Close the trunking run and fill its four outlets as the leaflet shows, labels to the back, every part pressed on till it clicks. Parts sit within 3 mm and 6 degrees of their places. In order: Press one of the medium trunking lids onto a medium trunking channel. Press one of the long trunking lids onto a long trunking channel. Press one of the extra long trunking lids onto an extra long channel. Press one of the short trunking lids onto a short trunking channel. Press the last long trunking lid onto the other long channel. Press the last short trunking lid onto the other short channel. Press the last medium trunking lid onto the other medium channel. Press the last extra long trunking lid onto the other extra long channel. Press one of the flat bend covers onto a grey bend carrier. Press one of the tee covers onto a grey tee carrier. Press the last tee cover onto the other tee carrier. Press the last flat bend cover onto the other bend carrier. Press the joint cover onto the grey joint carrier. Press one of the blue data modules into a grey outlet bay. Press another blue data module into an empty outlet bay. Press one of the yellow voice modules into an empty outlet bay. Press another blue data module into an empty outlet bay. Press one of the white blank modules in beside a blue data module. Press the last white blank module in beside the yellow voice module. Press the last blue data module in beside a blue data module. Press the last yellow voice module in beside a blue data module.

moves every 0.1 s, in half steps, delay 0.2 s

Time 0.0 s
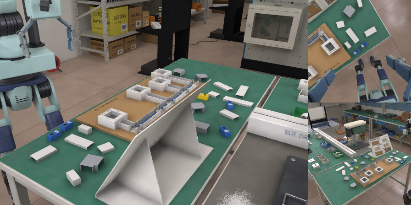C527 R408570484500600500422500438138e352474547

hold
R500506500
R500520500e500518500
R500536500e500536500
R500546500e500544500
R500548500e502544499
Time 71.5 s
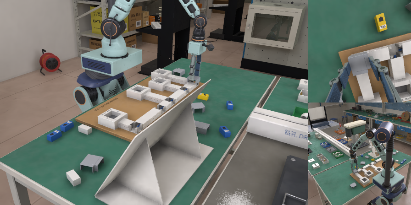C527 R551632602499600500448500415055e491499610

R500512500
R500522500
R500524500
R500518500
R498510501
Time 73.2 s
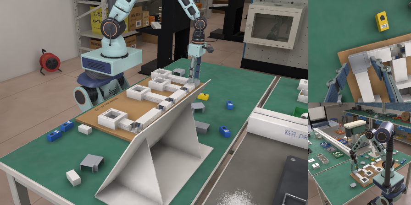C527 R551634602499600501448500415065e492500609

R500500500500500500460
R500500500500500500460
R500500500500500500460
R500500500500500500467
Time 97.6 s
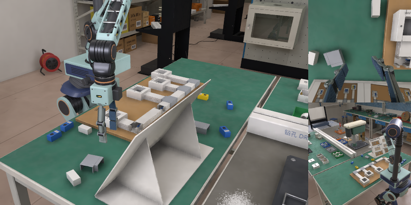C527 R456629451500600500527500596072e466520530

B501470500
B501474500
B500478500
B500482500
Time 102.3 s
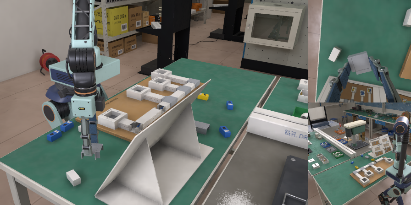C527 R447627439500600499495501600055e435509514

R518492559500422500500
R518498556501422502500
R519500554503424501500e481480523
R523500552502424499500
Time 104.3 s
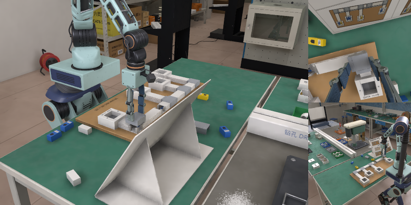C527 R480629488500600501448501415055e431498527

R500500500498500501500
R500500500
hold
hold
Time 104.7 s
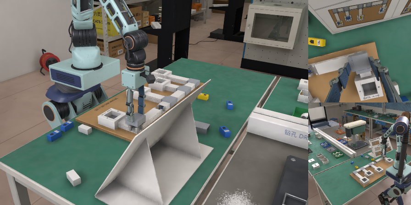C527 R480629488500600500448500415055e431498528

R500504500
R500510500
R500514500
R500514500
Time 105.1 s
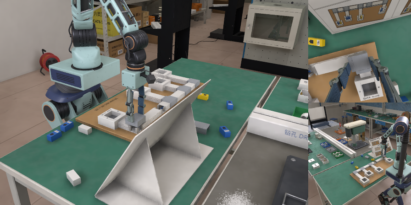C527 R480631488500600500448500415055e432499527

hold
hold
hold
R500512500
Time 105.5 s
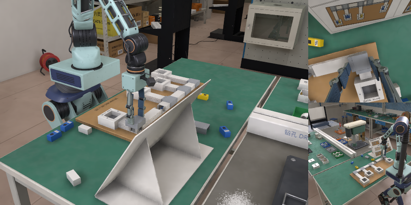C527 R480632488500600500448500415055e432499526

R500522500
R500524500
R500518500
R500510500
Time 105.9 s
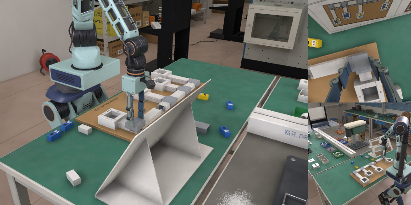C527 R480636488499600500448500415055e433501524

hold
hold
R500502500500500500510
R500502500500500500509
hold
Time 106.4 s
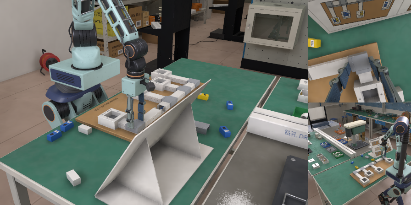C527 R480637488500600500448500415055e433501523

hold
R500494500
R500482500
R500480500
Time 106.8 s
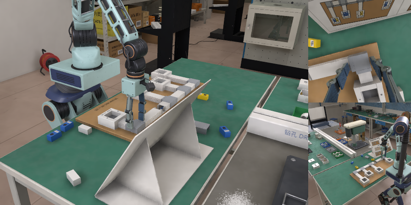C527 R480637488500600500448500415064e433501524

hold
R502498499
hold
R500500500
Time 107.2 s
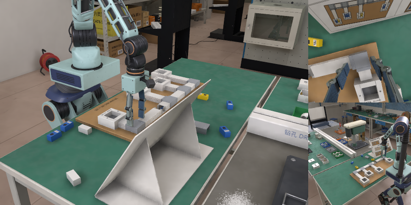C527 R480634488500600500448500415065e433500525

R500500500500500500460
R500500500500500500460
R500500500500500500460
R500500500500500500468
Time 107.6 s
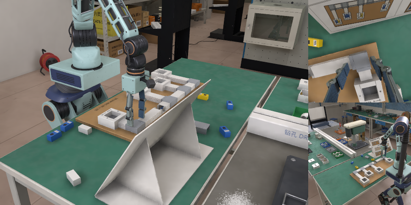C527 R480634488500600500448500415059e433500525

hold
hold
R500502496
R498508489499500498500
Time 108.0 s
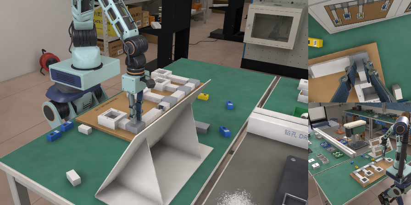C527 R480634488500600500448500415021e433500525

R498518489
R499528494
R502526499
hold
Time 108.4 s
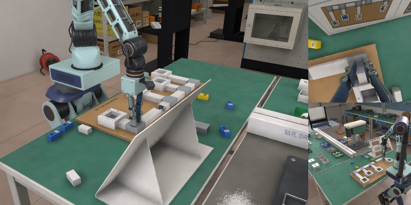C527 R479636486500600500448500415021e433501523

R500518500
R500508500
R500504500
hold
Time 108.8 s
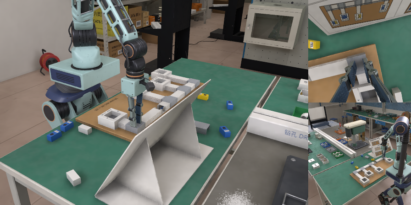C527 R480636486501600500448500415021e433501523

hold
R512478505500500500539
R529456514500498500500
R560460537498492501500
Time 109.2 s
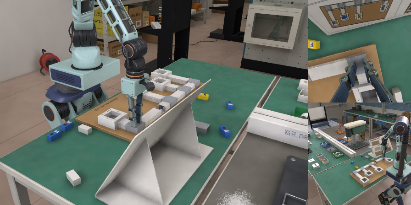C527 R480635486500600500448500415025e433501524

R590480552498488501500
R605494559501488502500
R606498561503490501500
R609500557502494499500e557524495
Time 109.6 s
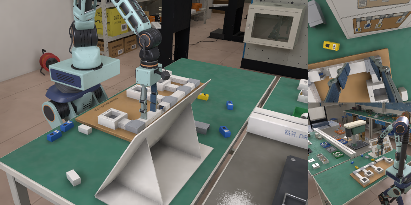C527 R498629496500600499454499411060e441500528

R614502550e562530495
R617502532e569538492
R618500513e572548489
R608500471e565558477
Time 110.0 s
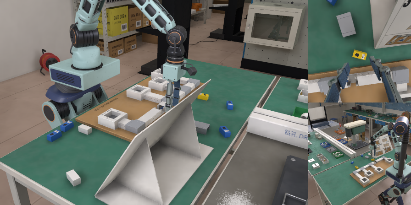C527 R522629507499600500456500410060e455507527

R589504438499500498500e553566467
R560514436
R537522456
R518516476
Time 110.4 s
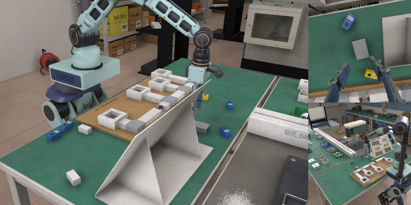C527 R542630498499600501456500410060e467521522

hold
hold
hold
R499526498
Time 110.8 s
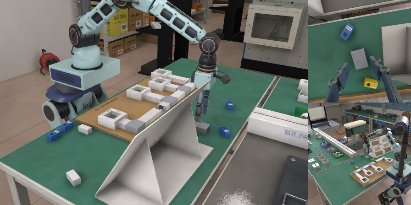C527 R544632495500600500456500410060e469524520

R501550497
R502552499
R500538500
R500518500
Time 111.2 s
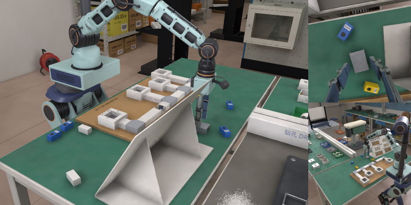C527 R544640494500600500456500410060e471527519

hold
hold
hold
R500500500500502500473
hold
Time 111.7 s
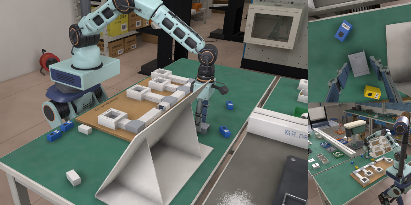C527 R544643494500600500456500410060e472528519

hold
hold
hold
hold
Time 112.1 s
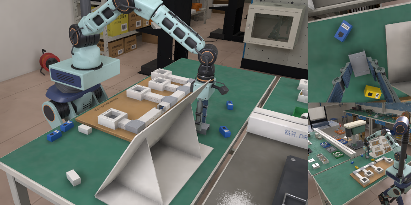C527 R544643494500600500455500410045e472528519

R498482501500504500500
R495448503500512500500
R482426513500530500500
R463422528500556500500
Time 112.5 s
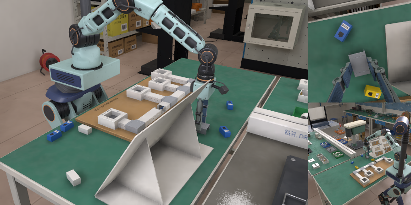C527 R544640494500600500453500412044e471525520

R447442540500574500500
R439468546501578502500
R433488548501578502500
R433498548501578502500e467454542
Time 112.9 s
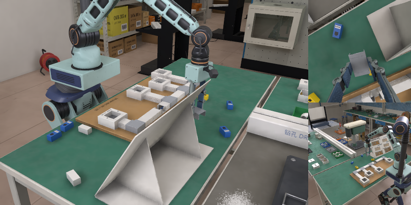C527 R535625501501600499420500440044e462510530

R436500548501578502500
R435500547501578502500
R430500551501578502500
R424504557501578502500
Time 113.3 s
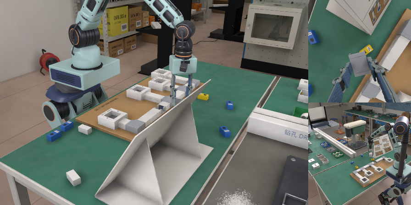C527 R521625511501600499400501495044e455500541

R430514551500568500500
R448526539500546500500
R469528522501526502500
R487518510
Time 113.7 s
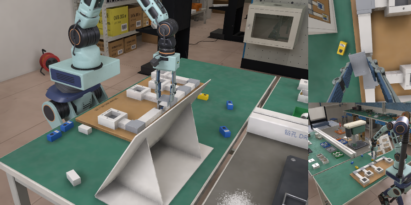C527 R506627522501600499411501546044e449494550

R498508504
R500504500
hold
hold
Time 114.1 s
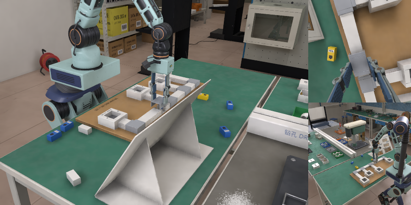C527 R503630525500600499415500553044e450495550

hold
R501504502
R503508501
R501512502
